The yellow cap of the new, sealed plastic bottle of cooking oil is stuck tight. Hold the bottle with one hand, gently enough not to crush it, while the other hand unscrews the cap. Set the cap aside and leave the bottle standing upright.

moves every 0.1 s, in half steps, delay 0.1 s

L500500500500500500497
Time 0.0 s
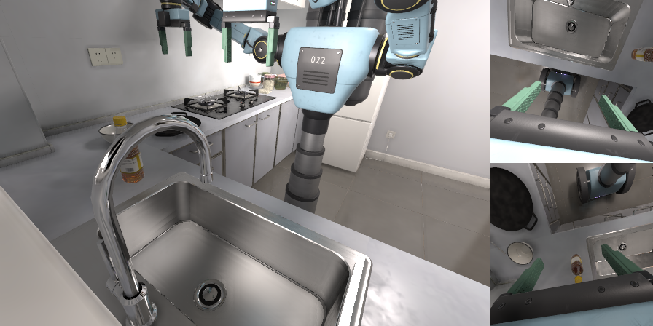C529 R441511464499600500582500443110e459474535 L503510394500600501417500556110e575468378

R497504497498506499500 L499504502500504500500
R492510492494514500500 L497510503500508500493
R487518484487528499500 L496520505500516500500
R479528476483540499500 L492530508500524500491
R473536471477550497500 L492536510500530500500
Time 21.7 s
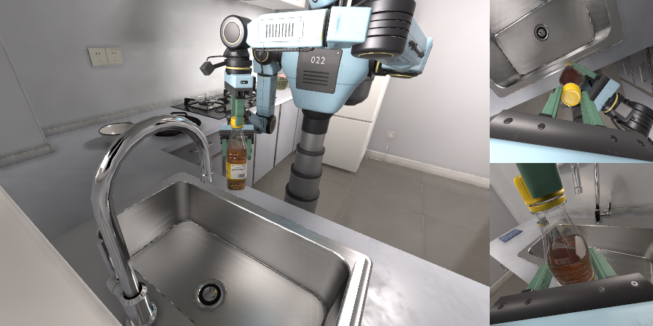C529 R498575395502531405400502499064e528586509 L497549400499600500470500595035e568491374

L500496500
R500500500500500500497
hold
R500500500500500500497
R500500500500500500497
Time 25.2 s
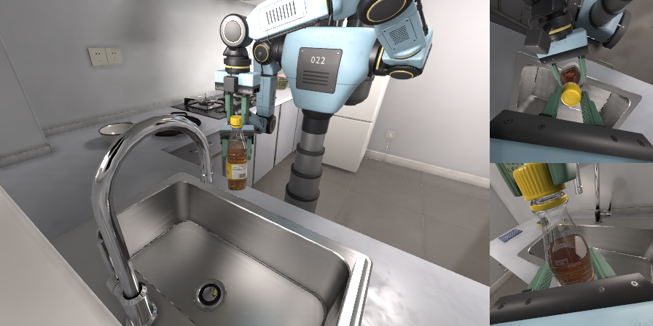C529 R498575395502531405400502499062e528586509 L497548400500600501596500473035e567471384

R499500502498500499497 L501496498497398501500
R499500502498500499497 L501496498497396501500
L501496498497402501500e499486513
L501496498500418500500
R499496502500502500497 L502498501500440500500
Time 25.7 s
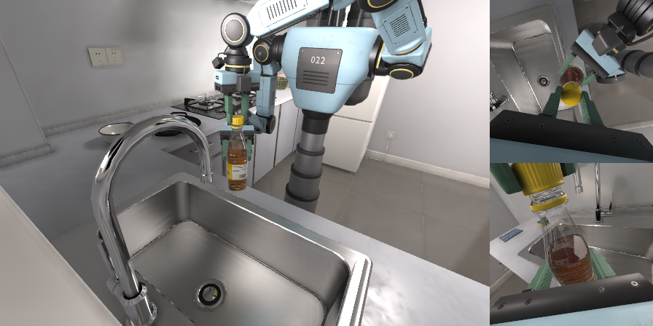C529 R498575395502531405400503499062e528586509 L497548400500600499578501562035e567467388

R499496502500502500497 L500494500500470500500
R499494502498500499497 L502492501
R500496500
R500498500498500499497
hold
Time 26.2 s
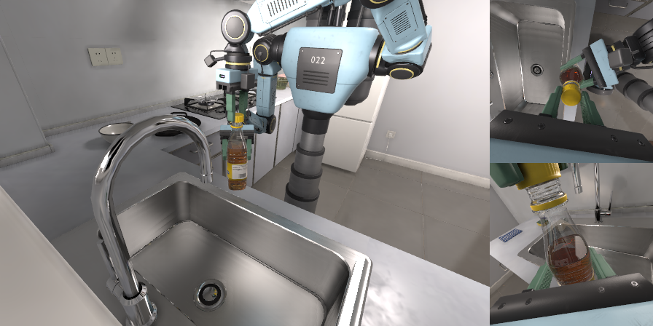C529 R498575395502531405400502499062e528586509 L497546400500600500564500576035e567465389

R499498502
L500494500
L503478499
L512466492
L534464475
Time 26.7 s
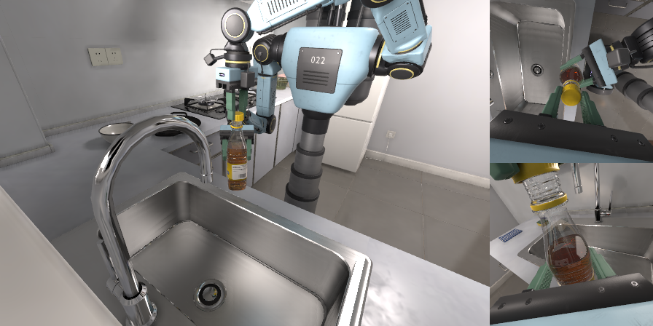C529 R497575395502531405400503499062e528586509 L497543400500600500565500576035e568463389

R497498501 L557470457
R486498503e494500498 L576484443
R470498505499502502497 L582496437
R450500510499502502497 L585502436
R434500514500502500500 L585508436
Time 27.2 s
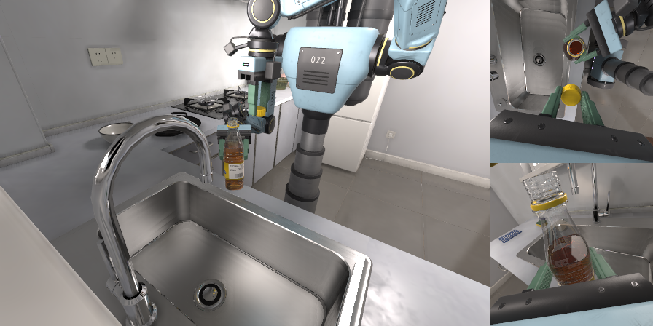C529 R493575396501531405400502500062e524586509 L515538386499600500565501576035e588456378

R417500518500504500500 L582520437
R406498517500506500500 L580534438
R401500520 L576548443
R398500521500504500500 L572556446e555528462
R396500522500506500500 L570558447e562550450
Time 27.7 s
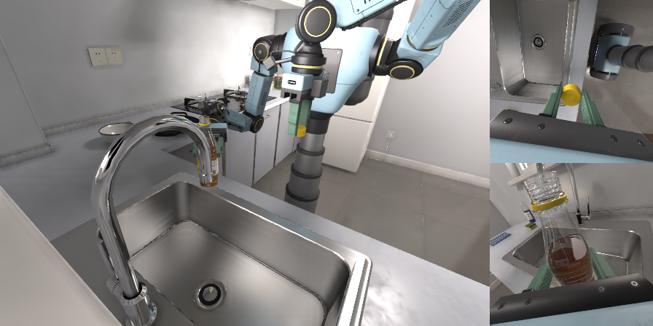C529 R468576400498531405400503503062e507584512 L537547369500600500565500576035e606459367

R398498521499506502500 L571560445e571570443
R401500520499506502500 L572560446e578580448
R398500521 L572560446e580582458
R398500521500504500500 L572560446e581588466
R398498521500506500500 L571560445e576582478
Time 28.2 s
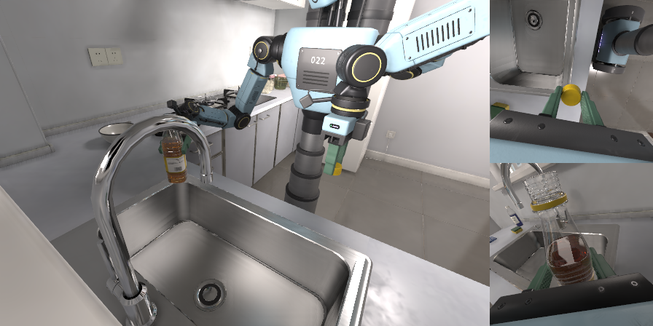C529 R440576406494531405400503507062e491578511 L557564354500600500565500576035e628481354

R401500520500506500500 L571560445e572576489
R400500521 L571558445e562560497
R401502520500504500500 L572560447e555548503
R410502519500506500500 L572560447e552550506
R428512516 L572560446e544546508
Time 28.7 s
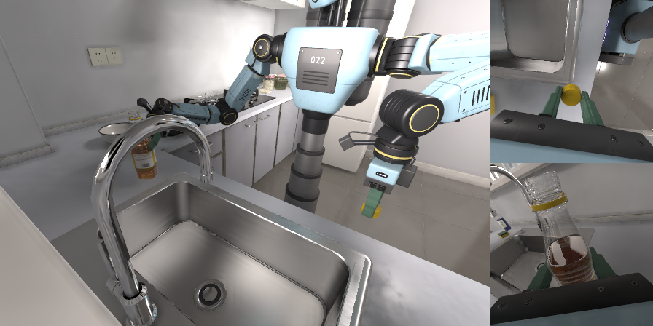C529 R412577411490531405401503511062e477571505 L576581339500600500565500576035e645497354

R452522511 L570560447
R476528505499502502500 L563558452
R493530501 L554558459
R502526501500502500500 L538558470
R502520501e505504498 L525556482e498536499
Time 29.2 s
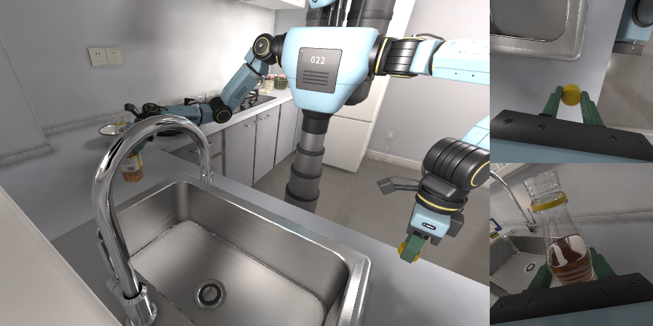C529 R403583413488530405401502513062e475570501 L593597326500600500565500576035e651506355

R502522501e504504495 L513550490e494534500
L505542493
L500536496
L501528498
R502522501503500497497 L501514498
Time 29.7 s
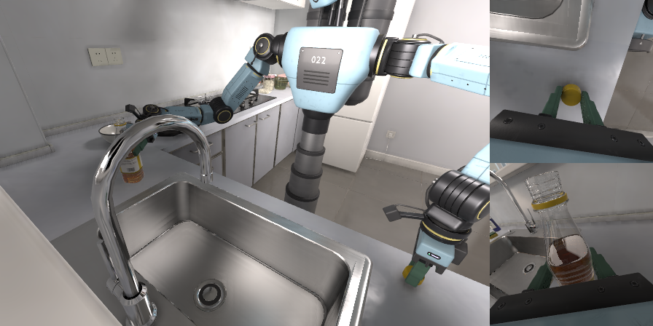C529 R403583413488530405401501513062e475570501 L596609324499600500565500576035e650512355

R502522501503500497497 L498504499
hold
hold
hold
hold
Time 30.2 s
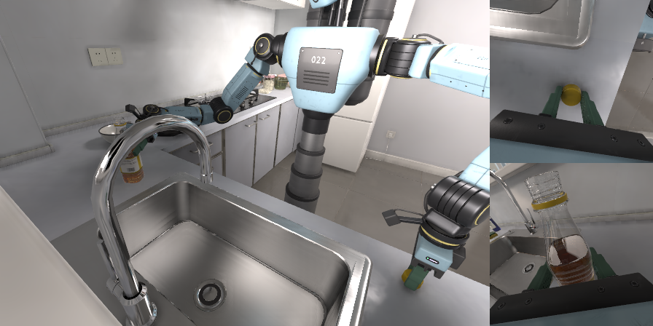C529 R403583413487530405401501514062e475570501 L596610324499600500565501576035e649513355

hold
L498506499
L498512499
R498502499500500500500 L498498499
hold
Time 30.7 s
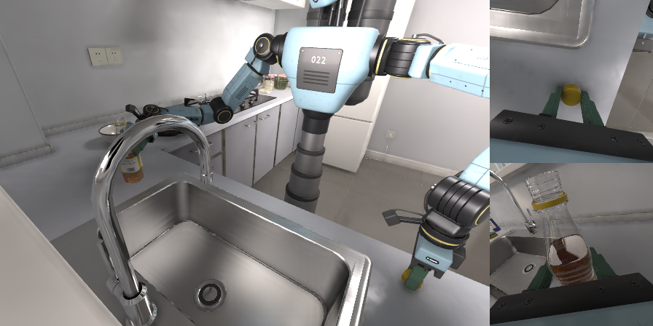C529 R403583413487529405401501514062e476570501 L596610324499600500565501576035e649513355

R498502499500500500497
hold
R500502500500500500497
R500502500501500498497
R500502500500500500497 L500498500500498500500
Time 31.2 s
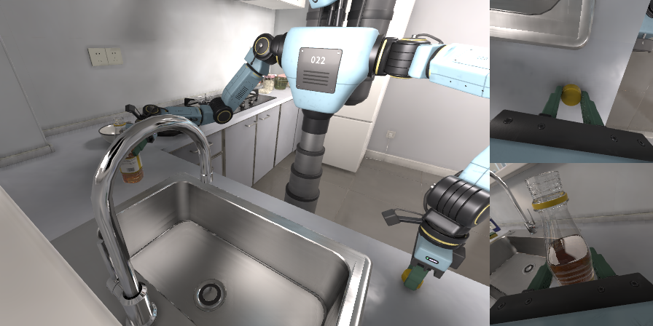C529 R403583413487529405401501514062e475570501 L596610323499600500565501576035e649513355

R500502500500500500497
R500502500500500500497
R500502500501500498497
R500502500500500500534 L500502500500502500521
hold
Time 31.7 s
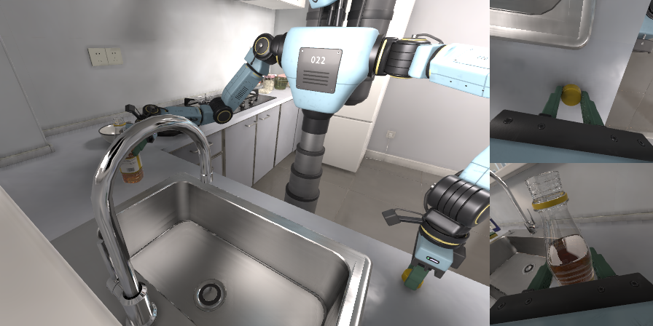C529 R403583413487530405401501514062e475570501 L596610323499600500564501577037e650513355

hold
hold
hold
hold
R499500502 L498498499
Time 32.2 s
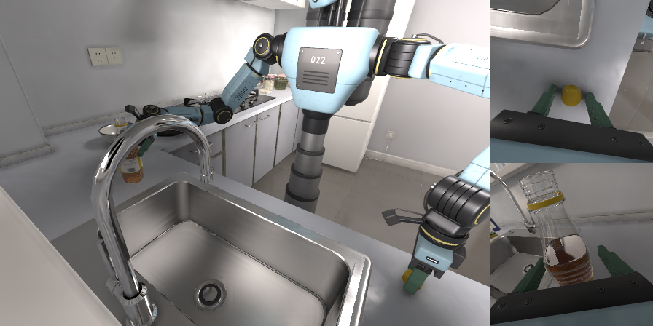C529 R403584413487529405401501514096e476570501 L596610323499600500565501576056e650513355

R500494511 L498486499
R503488523 L500472500
R506480537 L501448503
R507474551 L500430500
R508466564 L500422500
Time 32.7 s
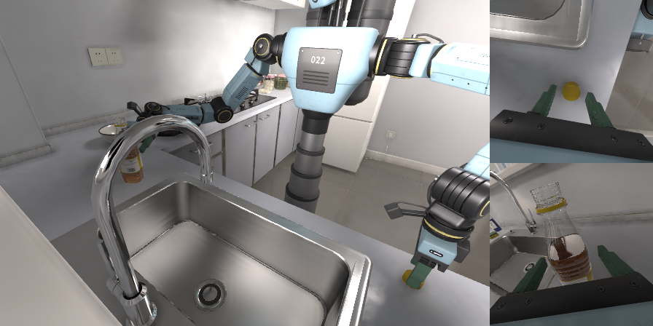C529 R404580419487529405401501514096e477570508 L596602323499600500565501576056e653508356

R507462572 L502424501501500498500
R509464567 L500440500
R507470557e510496539 L500462500
R505478541e507498525 L500482500
R504484528e504498517 L500494500
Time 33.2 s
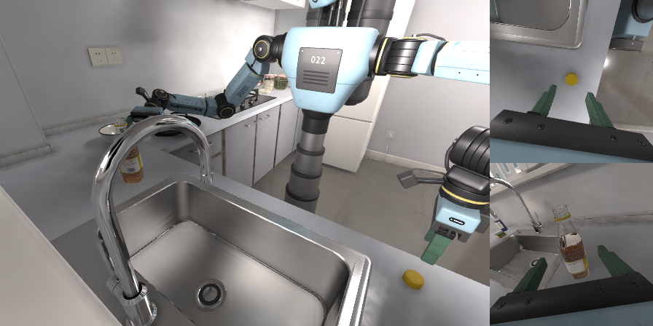C529 R406571436487529405401501514096e479569521 L596586324500600500565500576056e657504358

hold
R501498503
hold
hold
hold
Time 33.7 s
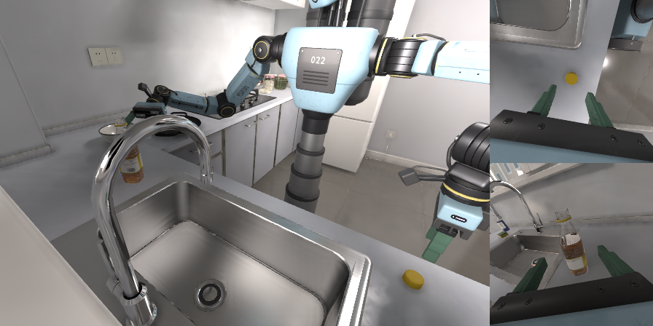C529 R406570439487529405401501514096e480569522 L596585324500600500565500576056e657504358

hold
hold
hold
hold
hold
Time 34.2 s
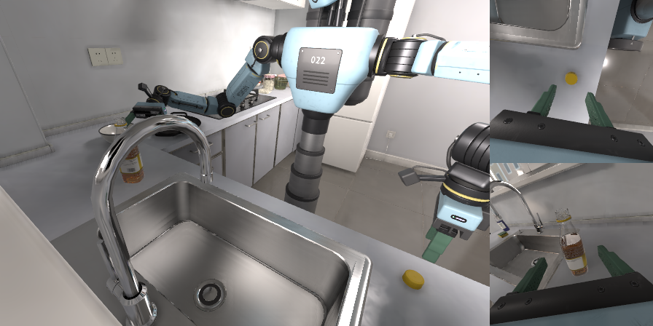C529 R406570439487529405401501514096e480569522 L596585324500600500565500576056e657504358

done
